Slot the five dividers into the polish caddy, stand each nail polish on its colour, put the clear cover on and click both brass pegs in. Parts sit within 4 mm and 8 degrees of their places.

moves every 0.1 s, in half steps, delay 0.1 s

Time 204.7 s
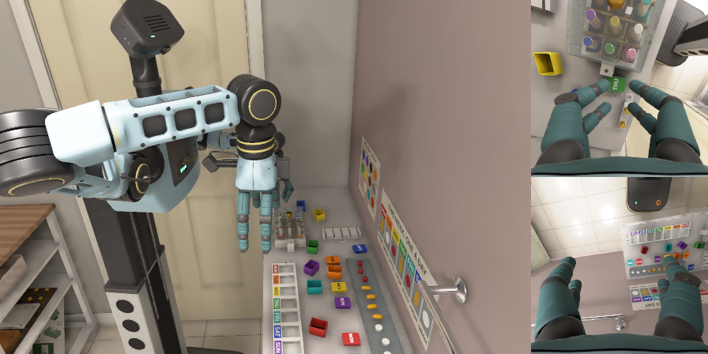C528 R490594390500600500514500599112t519434631i519566631m481566631r481434631e420544360 L498686564504599489403501475024t518520631i519480631m481480631r481520631e421626585

L459538623517510504500
L461542622517508504500
L466544604514506503500
L476546574511504503500
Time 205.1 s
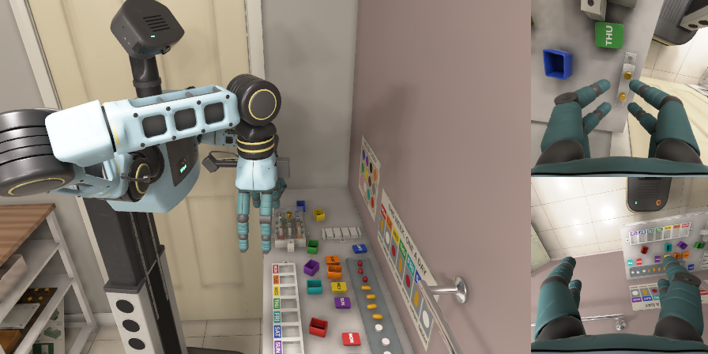C528 R490594390500600500514500599112t519434631i519566631m481566631r481434631e420544360 L492692582501600496402500480024t518520631i519480631m481480631r481520631e417623586

L484538543
L491524520
hold
hold
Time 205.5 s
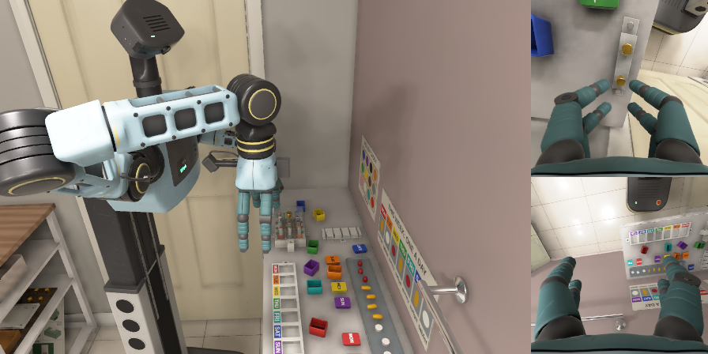C528 R490594390500600500514500599112t519434631i519566631m481566631r481434631e420544360 L490698590500600500402500481024t518520631i519480631m481480631r481520631e416622587

L499500498500502500500
hold
hold
L497514499t500495500i500505500m500505500r500495500
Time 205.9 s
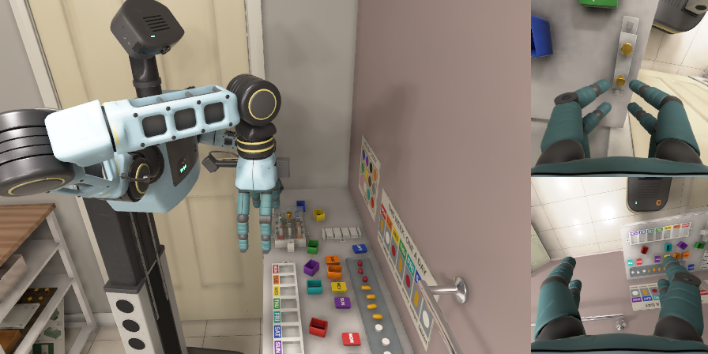C528 R490594390500600500514500599112t519434631i519566631m481566631r481434631e420544360 L490698590500600500402500482024t518520631i519480631m481480631r481520631e416622587

L496528498
L496528498t500495500i500505500
Lt500495500i500505500m500505500r500495500
Lt500495500i500505500m500505500r500495500
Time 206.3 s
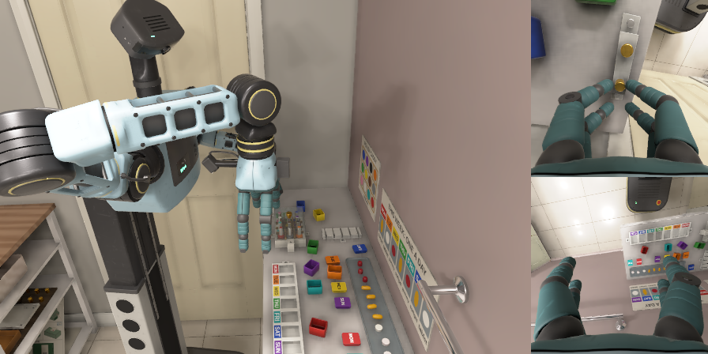C528 R490594390500600500514500599112t519434631i519566631m481566631r481434631e420544360 L489702590500600500402500482014t518515631i519485631m481485631r481516631e417623586

Lt500499500i500501500r500495500
Lm500505500r500495500
Lt500501499m500505500r500495500
Lr500495500
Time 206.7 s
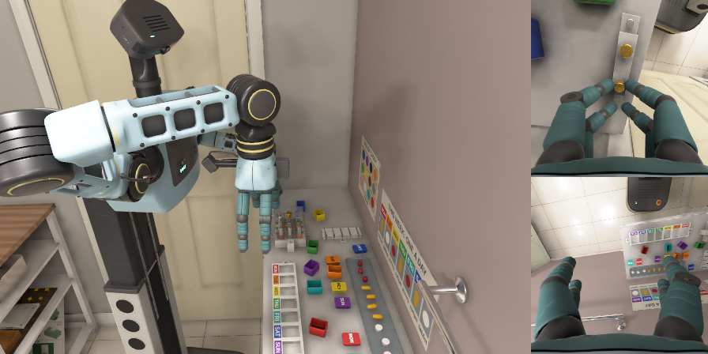C528 R490594390500600500514500599112t519434631i519566631m481566631r481434631e420544360 L489702590500600500402500482012t518514631i519485632m481490631r481510631e417623586

L498500501m500505500r500495500
Lt500495498i500508497m500505497r500494497
Lt500494498i500510496m500507496r500493496
hold
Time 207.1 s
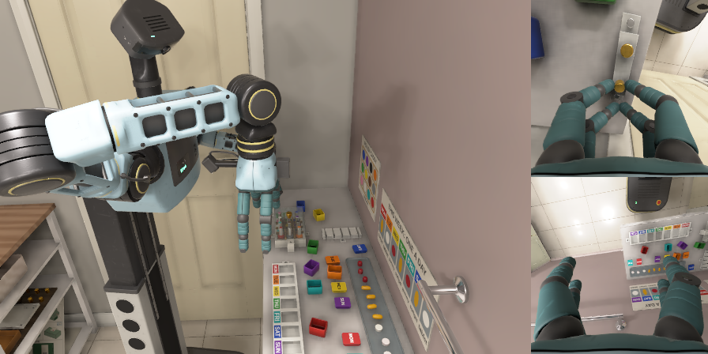C528 R490594390500600500514500599112t519434631i519566631m481566631r481434631e420544360 L489702590500600500402500482011t518513630i519487631m481493631r481506631e417623586

Lt500495499i500510497m500507497r500493497
Lt500494498i500510496m500508496r500492496
Lt500493498i500512496m500509496r500491496
Lt500492497i500513495m500511495r500490495
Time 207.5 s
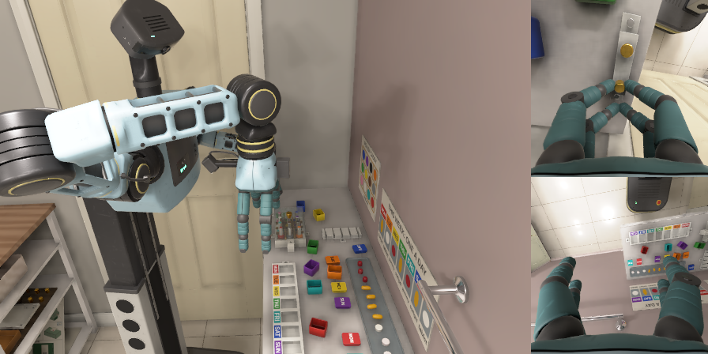C528 R490594390500600500514500599112t519434631i519566631m481566631r481434631e420544360 L489702590500600500402500482009t518513630i519487631m481494630r481506630e417623586

Li500514494m500512494r500489494
L497490499t500491496i500516493m500513493r500487493
L497474499
L499446498t500490496i500518492m500515492r500485492
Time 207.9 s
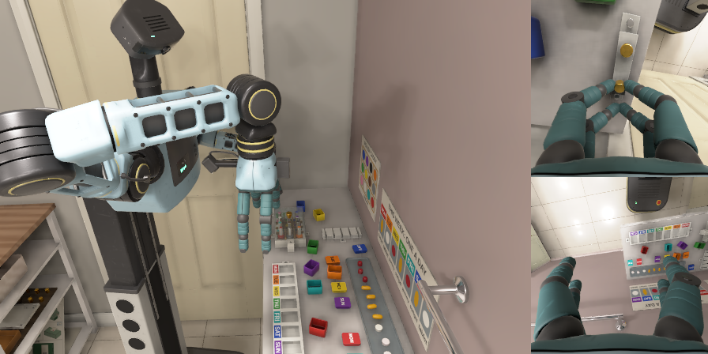C528 R490594390500600500514500599112t519434631i519566631m481566631r481434631e420544360 L489701590500600500402500482008t518512630i519488631m481494630r481505630e417623586

L500414493t500489496i500519491m500516492r500484492
L512412471500504500500t500488495i500520490m500517491r500483491
L530436439500510500500t500487495i500521490m500518490r500482490
L548468408501514502500t500487494i500522489m500519489r500481489
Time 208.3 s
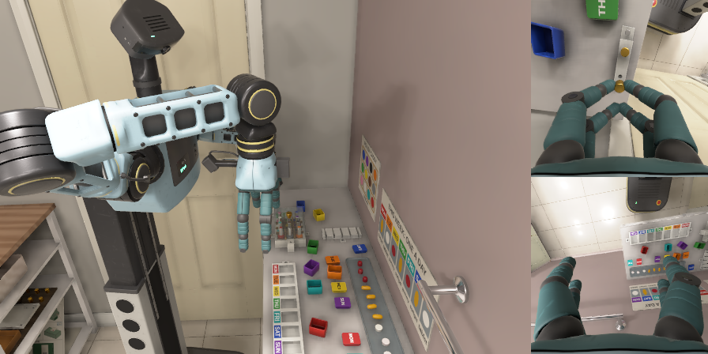C528 R490594390500600500514500599112t519434631i519566631m481566631r481434631e420544360 L490689587500600500401500483008t518512630i519488631m481495630r481505630e415620587

L558490393501516502500t500486494i500523488m500520488r500480488
L562502388500518500500t500485493i500524487m500521487r500479487
L562508388499518498500i500526486m500522486r500478486
L551514404499516498500t500484492i500527485m500523485r500477485
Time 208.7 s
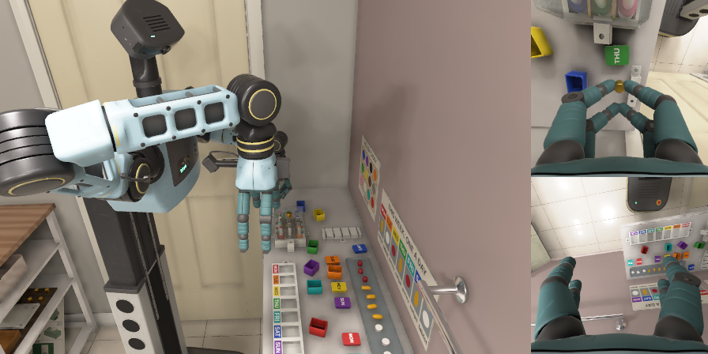C528 R490594390500600500514500599112t519434631i519566631m481566631r481434631e420544360 L501687570500600501400500492007t518512630i519488631m481495629r481505630e426622589

L536524433499512498500t500483492i500528484m500524485r500476485
L519526459t500482491i500528483m500525484r500475484
Li500530482m500526483r500474483
Lt500481490i500531481m500527482r500473482
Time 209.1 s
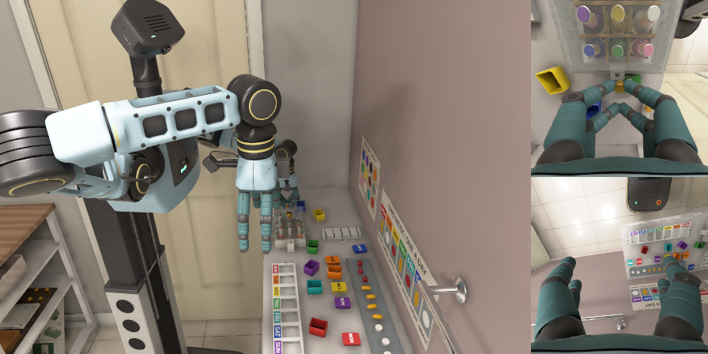C528 R490594390500600500514500599112t519434631i519566631m481566631r481434631e420545360 L507691558500600501400500499007t518511630i519488631m481495629r481505630e436627587

Lt500486494i500523488m500520488r500480488
L500500500t500492497i500514493m500512494r500488494
hold
hold
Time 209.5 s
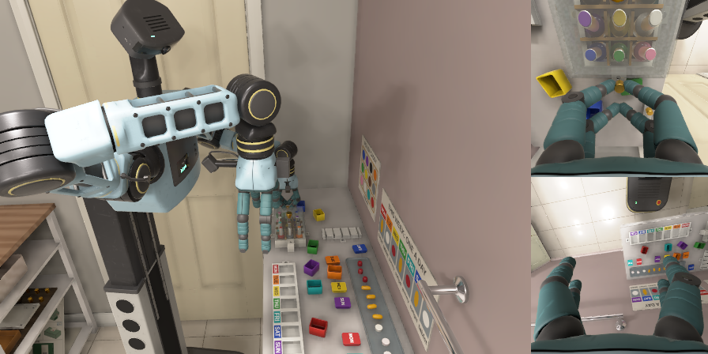C528 R490594390500600500514500599112t519434631i519566631m481566631r481434631e420545360 L507691558500600500400500499008t518512630i519488631m481495630r481505630e436627586

Li500515493
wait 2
L497506499
L498512497
L498518497
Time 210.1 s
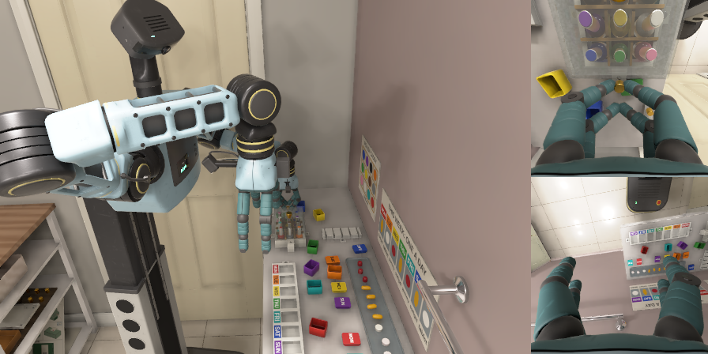C528 R490594390500600500514500599112t519434631i519566631m481566631r481434631e420545360 L507692558500600500400500499008t518512630i519488631m481494630r481505630e436627586

L499520498
L499518498
L498516501
Lt500491496i500517493m500514493r500486493
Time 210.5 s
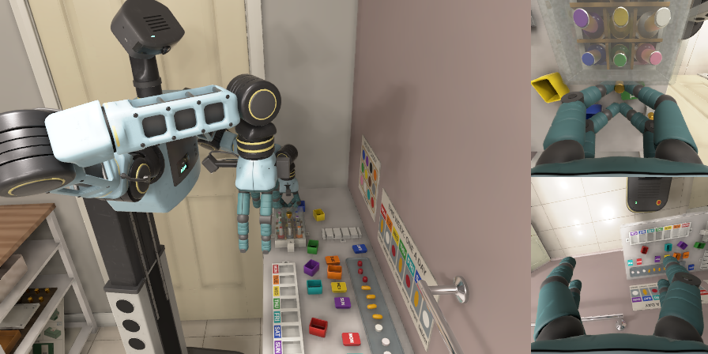C528 R490594390500600500514500599112t519434631i519566631m481566631r481434631e420545360 L507695557500600500400500499008t518512630i519488631m481494630r481505630e437628585

L497510502t500489495i500520491m500517491r500483491
Lt500487494i500523488m500520488r500480488
Lt500485493i500526486m500523486r500477486
Lt500483492i500528484m500525484r500475484
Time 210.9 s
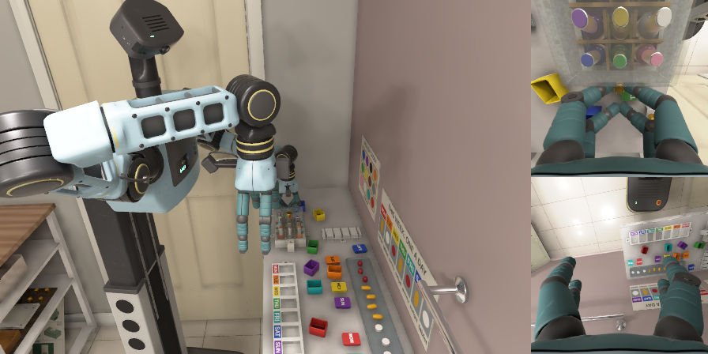C528 R490594390500600500514500599112t519434631i519566631m481566631r481434631e420544360 L507695557501600500400501499007t518511629i519488630m481495630r481505630e437629585

Lt500481491i500531482m500528482r500472481
L497508502m500527481
L497512502
L496514505
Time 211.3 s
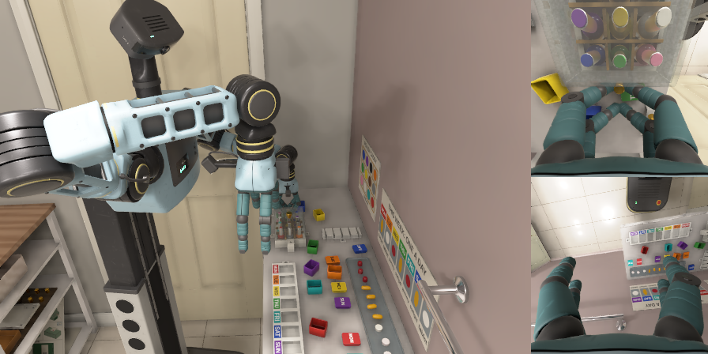C528 R490594390500600500514500599112t519434631i519566631m481566631r481434631e420544360 L507696557501600500400501499007t518511629i519488630m481495629r481505630e436629585

L496516505
hold
hold
L496512505
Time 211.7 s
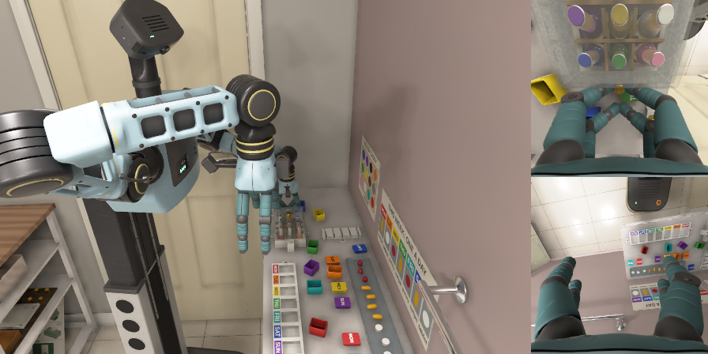C528 R490594390500600500514500599112t519434631i519566631m481566631r481434631e420544360 L507696558501600499400501499006t519511629i519488630m481495629r481505630e436629585

hold
hold
L496514505
L496516505
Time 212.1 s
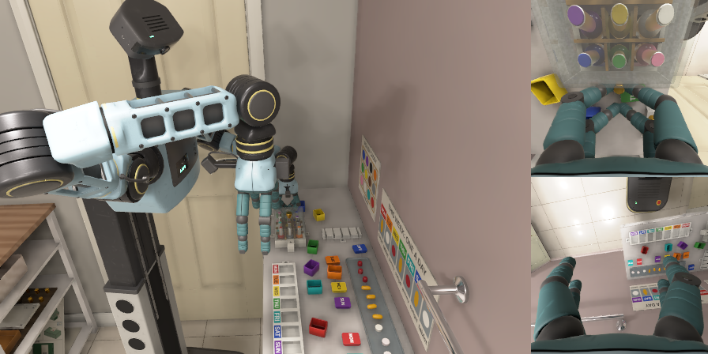C528 R490594389500600500514500599112t519434631i519566631m481566631r481434631e420544360 L507697558501600499400501499006t519511629i519488630m481495629r481505630e436629585

L494520506
L495520508
L495520508
L495520508
hold
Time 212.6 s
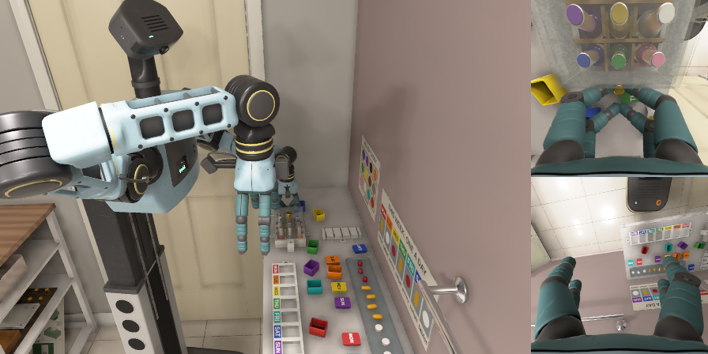C528 R490594389500600500514500599112t519434631i519566631m481566631r481434631e420544360 L507697558501600499400501499006t519511629i519488630m481495629r481505630e436629585

hold
L495522508
L494524509
hold
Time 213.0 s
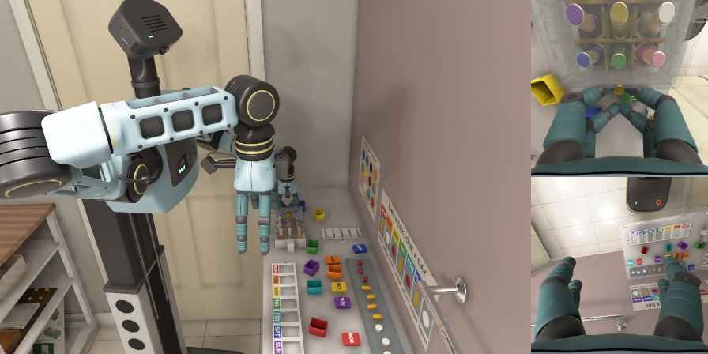C528 R489594389500600500514500599112t519434631i519566631m481566631r481434631e420544360 L507697558501600499400501499006t519511629i519488630m481495629r481505630e436629585

hold
hold
L495518508t500490496i500517493m500515492r500485492
L496512505t500499500i500500501m500499500r500499500
